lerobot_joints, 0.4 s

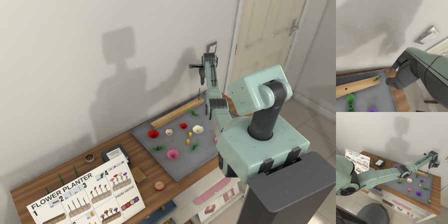R joints 23 67 41 -4 -71 6, 861 -331 200, 0 0 -100, 87 -50 0, 11, tips 19 35 149, 21 77 150, 8 52 90, -13 48 79. Torso joints 595. Base. Camera -337 438 1215, 68 -30 -67, -41 -91 -1
{"j1.pos": 23.4, "j2.pos": 66.7, "j3.pos": 40.7, "j4.pos": -4.0, "j5.pos": -70.9, "j6.pos": 6.4, "grip.pos": 9, "thumb_x.pos": 19.3, "thumb_y.pos": 34.9, "thumb_z.pos": 148.8, "index_x.pos": 20.5, "index_y.pos": 77.0, "index_z.pos": 150.3, "middle_x.pos": 7.7, "middle_y.pos": 52.3, "middle_z.pos": 89.9, "ring_x.pos": -13.3, "ring_y.pos": 48.3, "ring_z.pos": 79.4, "t1.pos": 594.6, "forward.pos": 0.0, "left.pos": 0.0, "turn_left.pos": 0.0}

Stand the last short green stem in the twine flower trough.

{"j1.pos": 23.3, "j2.pos": 67.0, "j3.pos": 40.9, "j4.pos": -4.1, "j5.pos": -71.2, "j6.pos": 6.4, "grip.pos": 9, "thumb_x.pos": 19.5, "thumb_y.pos": 35.4, "thumb_z.pos": 148.8, "index_x.pos": 20.6, "index_y.pos": 77.0, "index_z.pos": 150.3, "middle_x.pos": 7.4, "middle_y.pos": 52.3, "middle_z.pos": 89.2, "ring_x.pos": -13.2, "ring_y.pos": 48.3, "ring_z.pos": 79.4, "t1.pos": 576.9, "forward.pos": 0.0, "left.pos": 0.0, "turn_left.pos": 0.0}
